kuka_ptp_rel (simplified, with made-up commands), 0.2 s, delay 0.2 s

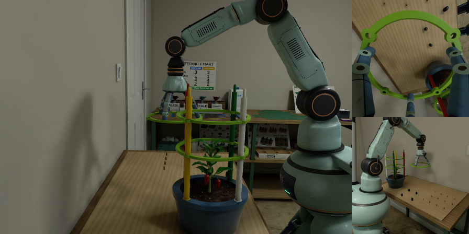R joints 3 17 94 0 61 -131, 489 -24 1053, 0 0 -100, -62 78 0, 142, tips 0 -86 144, 75 44 144, -75 44 144. Torso joints 271. Base. Camera 458 1079 1257, 2 -98 -19, -100 -3 2

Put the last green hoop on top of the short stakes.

PTP_REL {A1 -1.39, A2 -4.46, A3 -1.05, A4 -0.36, A5 5.56, A6 -1.58}
